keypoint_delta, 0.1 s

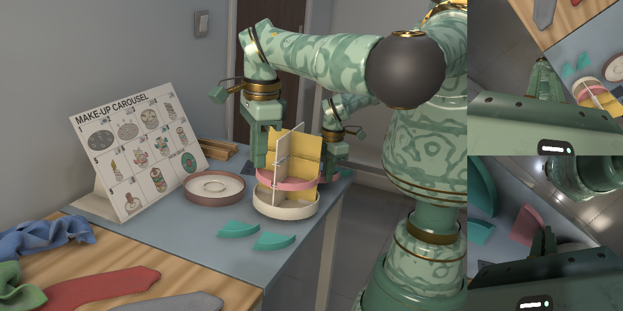R 297 609 1271, 0 100 0, 36 0 -93, 4. L 56 357 816, 1 100 0, -23 0 97, 18. Base. Camera 1440, 1 40 92, 100 -3 0

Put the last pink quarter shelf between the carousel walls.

R491485515498501493501501505 L500500500 B500500500
